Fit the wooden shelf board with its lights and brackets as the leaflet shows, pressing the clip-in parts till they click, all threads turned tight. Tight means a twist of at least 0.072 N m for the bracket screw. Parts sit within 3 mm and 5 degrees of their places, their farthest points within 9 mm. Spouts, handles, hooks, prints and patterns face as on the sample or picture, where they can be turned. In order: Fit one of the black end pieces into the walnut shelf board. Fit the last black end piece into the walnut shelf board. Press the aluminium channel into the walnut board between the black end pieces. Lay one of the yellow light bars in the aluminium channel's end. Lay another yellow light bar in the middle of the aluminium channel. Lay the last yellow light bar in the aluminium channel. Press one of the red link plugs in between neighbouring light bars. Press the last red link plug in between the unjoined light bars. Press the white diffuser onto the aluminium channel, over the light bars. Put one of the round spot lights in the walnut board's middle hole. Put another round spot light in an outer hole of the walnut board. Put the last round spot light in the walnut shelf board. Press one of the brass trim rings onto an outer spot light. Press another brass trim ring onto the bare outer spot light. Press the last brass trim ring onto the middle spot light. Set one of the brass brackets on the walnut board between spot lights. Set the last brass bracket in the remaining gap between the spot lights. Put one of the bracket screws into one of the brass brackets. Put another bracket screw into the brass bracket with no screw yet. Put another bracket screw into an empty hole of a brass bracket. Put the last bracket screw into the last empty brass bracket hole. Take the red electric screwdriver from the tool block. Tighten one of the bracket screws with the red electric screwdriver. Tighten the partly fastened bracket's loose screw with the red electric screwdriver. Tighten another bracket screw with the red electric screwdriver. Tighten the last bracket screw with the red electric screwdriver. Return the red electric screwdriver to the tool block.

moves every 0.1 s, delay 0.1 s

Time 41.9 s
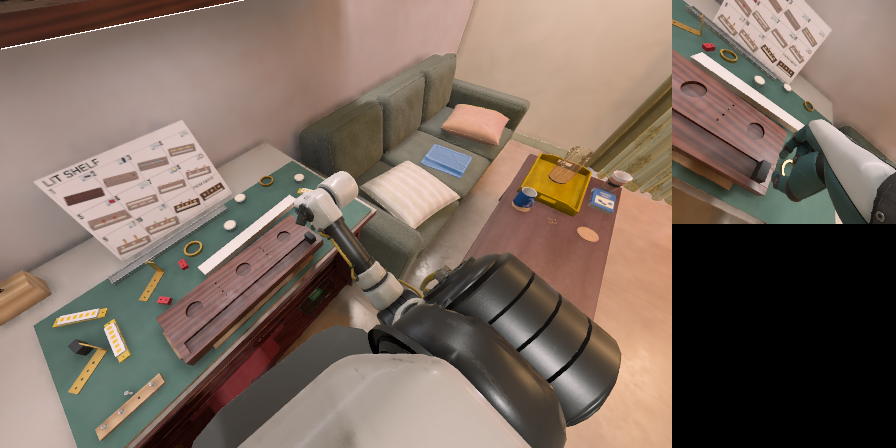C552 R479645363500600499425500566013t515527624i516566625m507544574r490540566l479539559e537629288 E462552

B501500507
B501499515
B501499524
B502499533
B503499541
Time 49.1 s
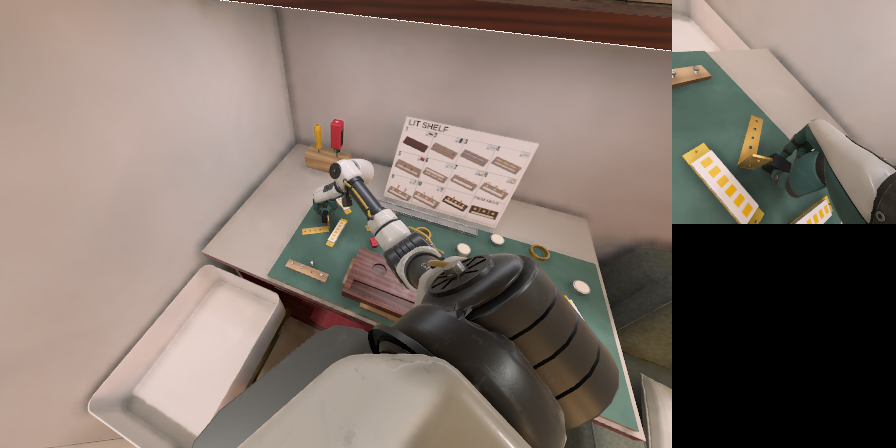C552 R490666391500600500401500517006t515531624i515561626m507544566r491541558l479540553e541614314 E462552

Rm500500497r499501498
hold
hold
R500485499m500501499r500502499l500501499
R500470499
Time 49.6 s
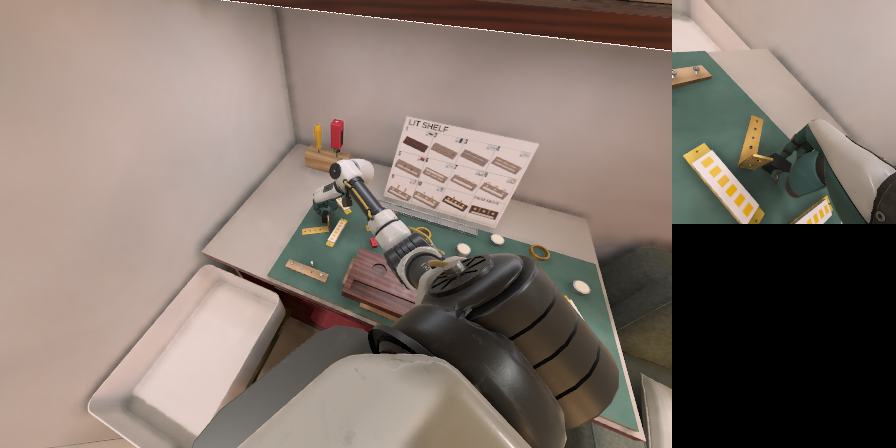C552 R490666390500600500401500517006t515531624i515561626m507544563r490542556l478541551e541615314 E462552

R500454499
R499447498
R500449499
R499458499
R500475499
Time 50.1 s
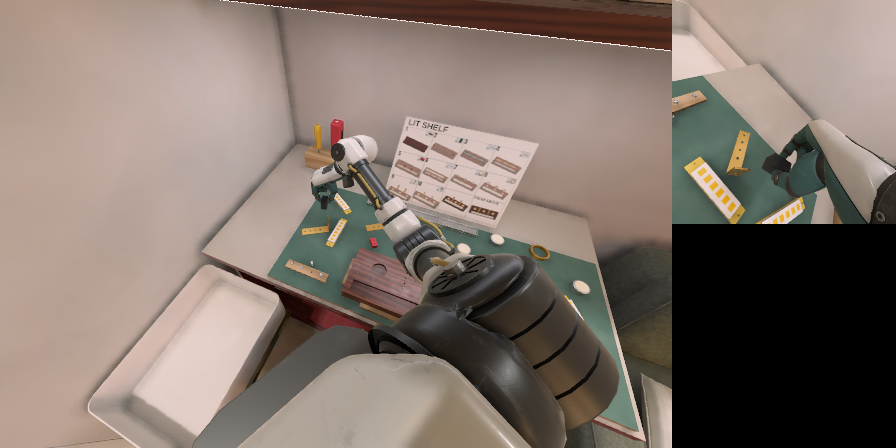C552 R490645391500600500401500517007t515531624i515561626m507545562r490543556l478542551e546611317 E462552

hold
hold
hold
R499498498 B499500499
B493501489
B482504472
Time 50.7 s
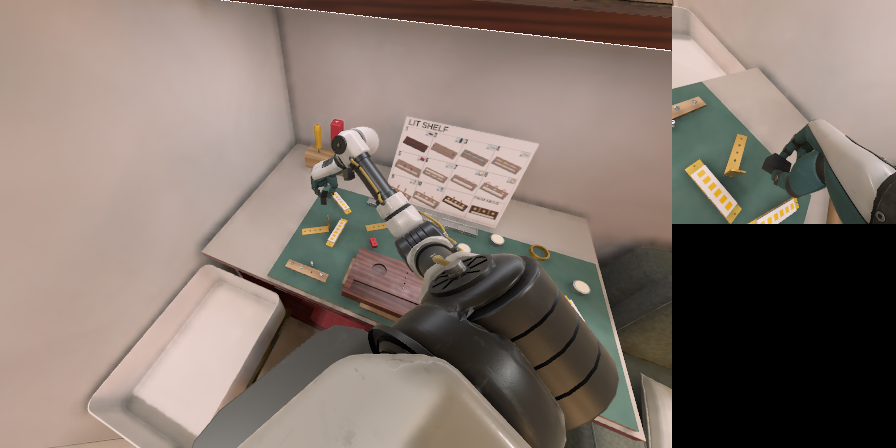C552 R490641390500600500401500517007t515531624i515561626m507545562r490543556l478542551e547610318 E462552

B471506455
B465507446
B465507447
B473506459
B486503478
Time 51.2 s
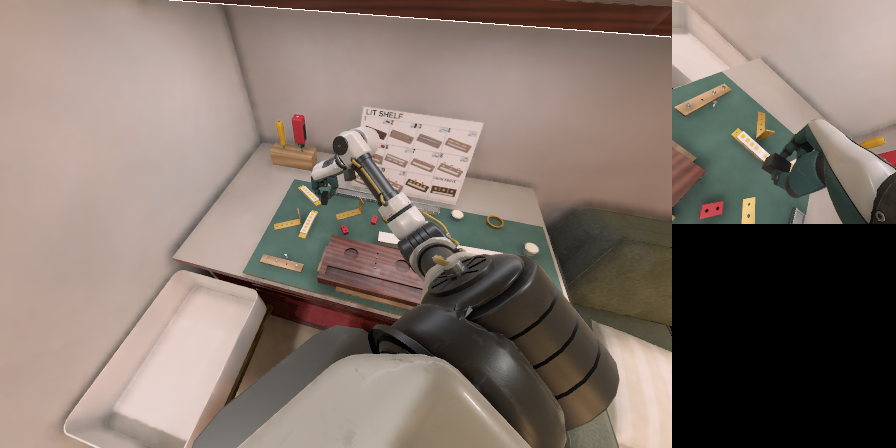C552 R490641390500600500401499517007t515531624i515561626m507545562r490543556l478542551e547610318 E462552

hold
hold
hold
hold
hold
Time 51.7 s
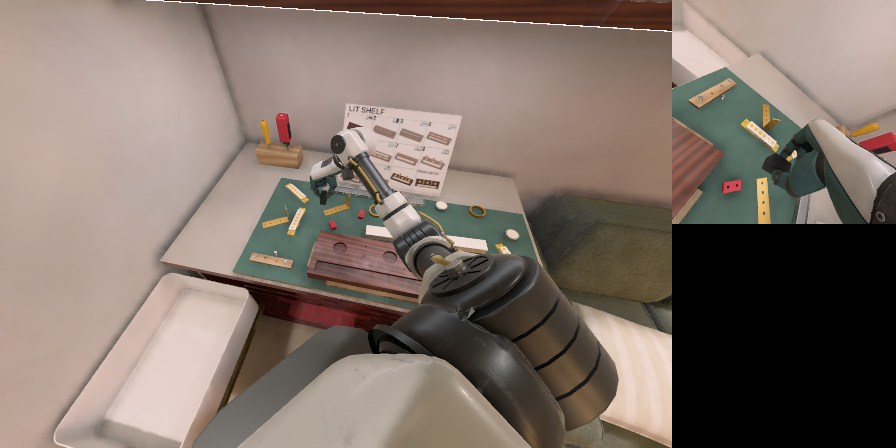C552 R490642390500600500401500517007t515531624i515561626m507545562r490543556l478542551e548610317 E462552

hold
hold
hold
hold
hold
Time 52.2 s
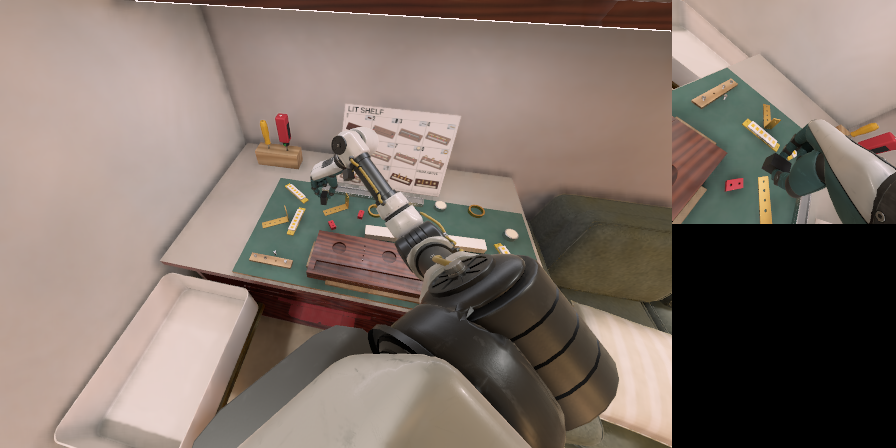C552 R490641390500600500401500517007t515531624i515561626m507545562r490543556l478542551e546610319 E462552

R499500486499500500500
R499502471
R498506454498501500500
R497508444497502501500
R496509437496502501500
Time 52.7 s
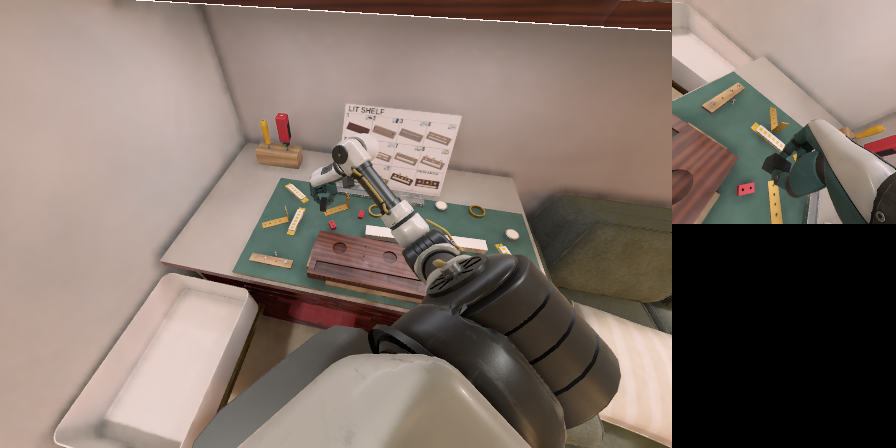C552 R490643379500600498402500518007t515531624i515561626m507545562r490543556l478542551e555614310 E462552

R496509437496501501500
R496509438496501501500
R496510439496501501500
R496512444496501500500
R496514453497501500500
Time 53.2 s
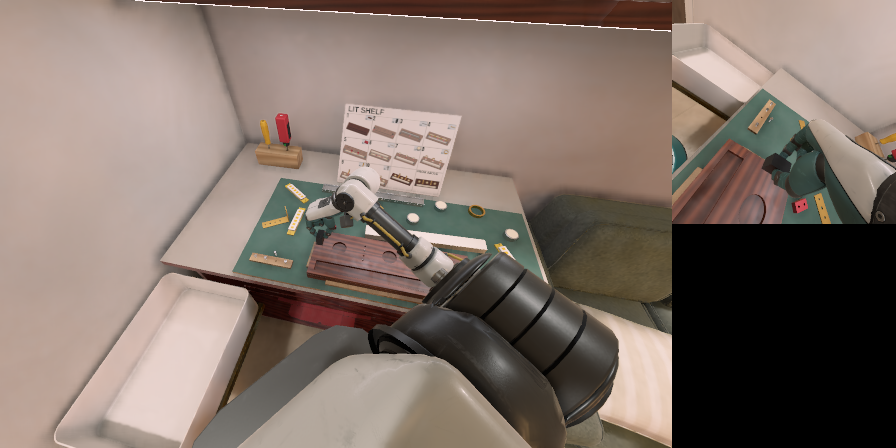C552 R488648352498600493402500520007t515531624i515561626m507545562r490543556l478542551e565619296 E462552

R497516469
R498516484
R499511495499500500500
hold
hold
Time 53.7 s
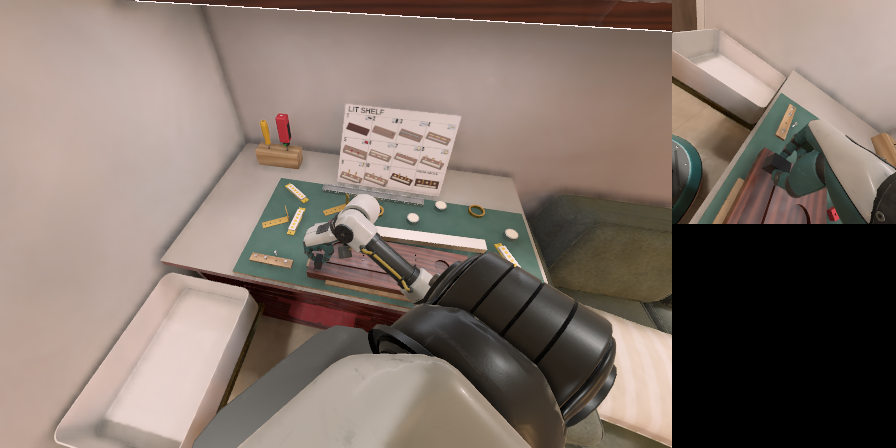C552 R487655339498600490402500521007t515531624i515561626m507545562r490543556l478542551e564624283 E462552

hold
hold
hold
R498499499
R497499500
hold
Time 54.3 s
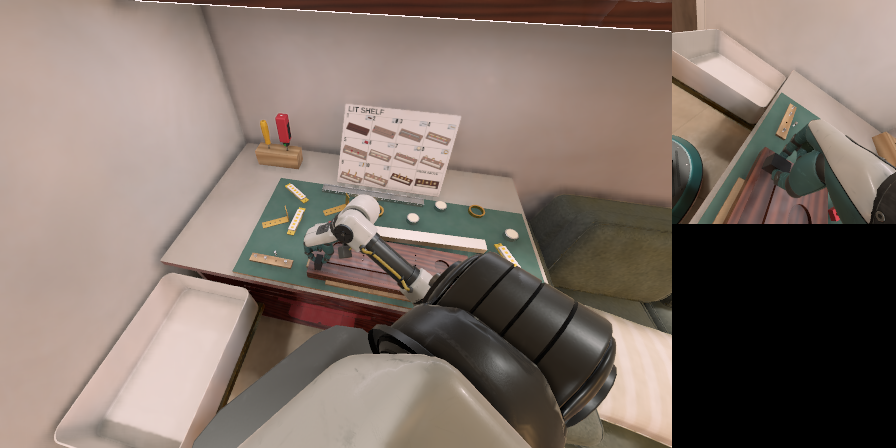C552 R487655339498599490402500521007t515531624i515561626m507545562r490543556l478542551e563624283 E462552

hold
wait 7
R500500500499500500500
R501502501498500501500
R501503502497500501500
R500504502497500501500
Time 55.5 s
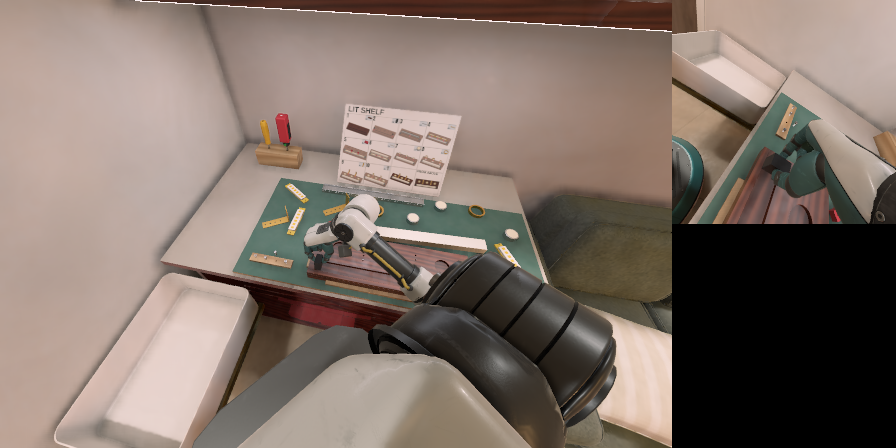C552 R487656339497599488402500521007t515531624i515561626m507545562r490543556l478542551e565624284 E462552

R499503502
R499502502501500500500
R498501500504500499500
R498501498508500498500
R497502496510500498500
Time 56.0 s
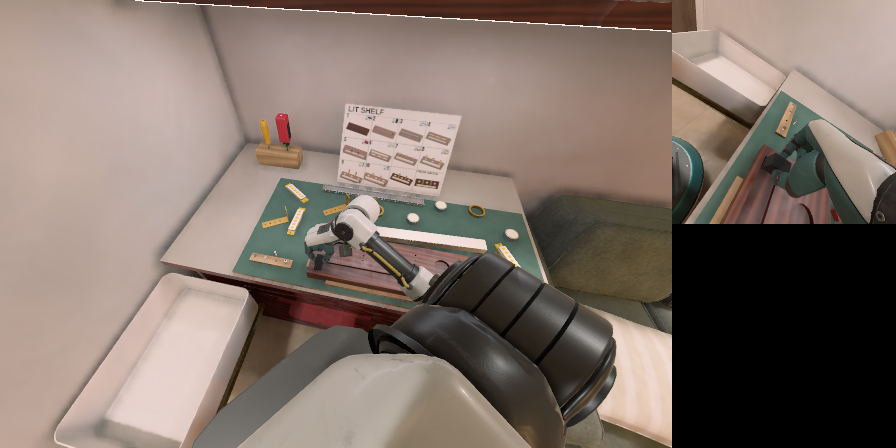C552 R487658340498600491402499521007t515531624i515561626m507545562r490543556l478542551e563625282 E462552

R496503495509500498500
R497504496
R498502498502500499500
hold
hold
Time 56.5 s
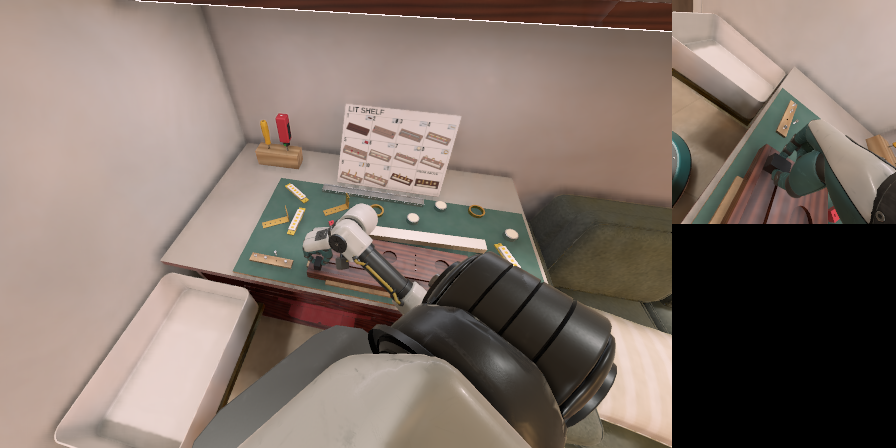C552 R487659339499600499402499521007t515531624i515561626m507545562r490543556l478542551e559628276 E462552

hold
R499502499
R499505498t503518494i503482493m500500502r500499501l500500501
R500508498499500499500t504529488i505472487
R500511498498500499500t504532486i506469485m500500501r500500501
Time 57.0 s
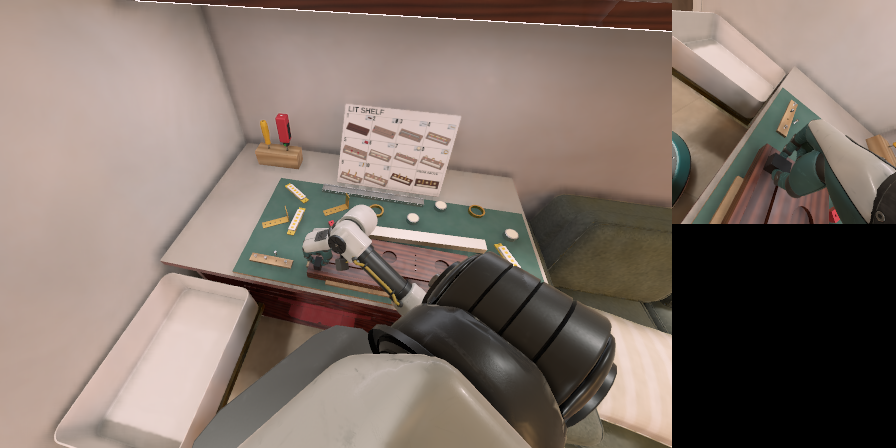C552 R486660339499600499402499521006t515532624i516560625m507545563r490543556l478542551e559628276 E462552

R501513497497500498500r500501500
R501515497m500500499
R501515497t504530487l501500499
hold
hold
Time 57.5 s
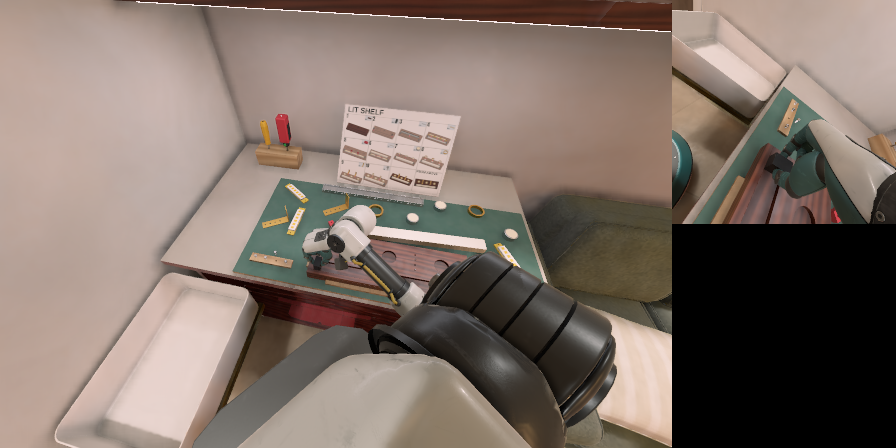C552 R486661340500600499402500521005t515533624i516560625m507545563r490543556l478542551e557628277 E462552

R500505498499500499500
R500497500501500500500t503524491i505476490
R499496500t501508498i501491498
Rt500499500i500501500
Rt500497500i500503500
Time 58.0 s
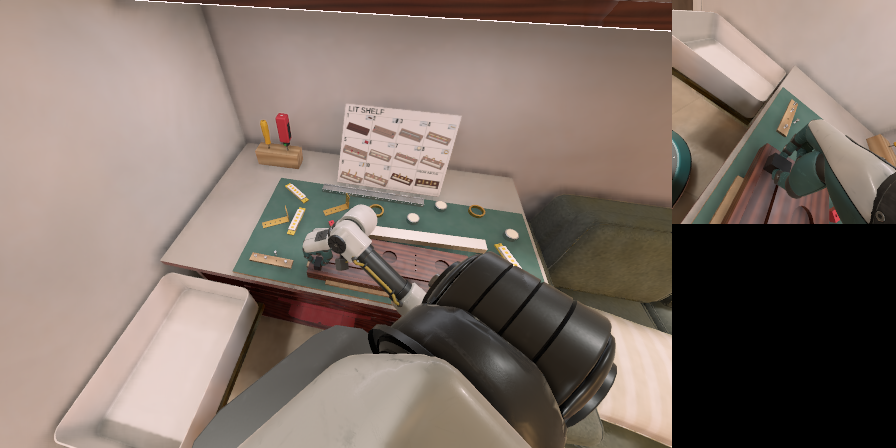C552 R487660339500600499402500521008t515531624i515561626m507545563r490543556l478542551e559628276 E462552

Rt500496499i500504499
hold
Ri500502500m500500502r500499501l500499501
Rt500499501i500502501m500499505r500499502l500499503
R499497500m500498507r500497504l500499503
